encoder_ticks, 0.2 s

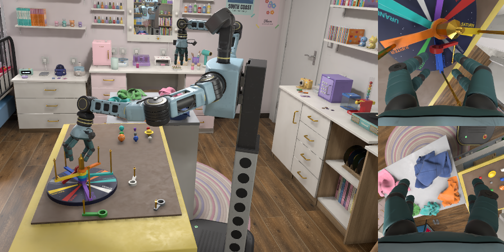R joints 15 130 -8 102 -51 91 94, 354 -442 371, 0 0 -100, 0 100 0, 112, tips 19 -66 131, 19 66 131, -19 66 131, -19 -66 131. L joints 71 59 -75 74 -117 83 69, 557 475 115, 14 27 -95, 58 76 30, 45, tips 18 31 131, 19 -30 131, -19 -31 131, -19 31 131. Torso joints 726. Base. Camera -134 1639 766, 18 -92 -36, -98 -22 5
2218,3522,1954,3214,1472,3080,3123,112,19,-66,131,19,66,131,-19,66,131,-19,-66,131,2861,2718,1194,2891,722,2989,2834,45,18,31,131,19,-30,131,-19,-31,131,-19,31,131,726,0,0,2048

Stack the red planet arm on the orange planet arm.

2218,3522,1954,3214,1472,3080,3123,112,19,-66,131,19,66,131,-19,66,131,-19,-66,131,2859,2717,1194,2886,724,2986,2832,45,18,31,131,19,-31,131,-19,-31,131,-19,31,131,726,0,0,2048
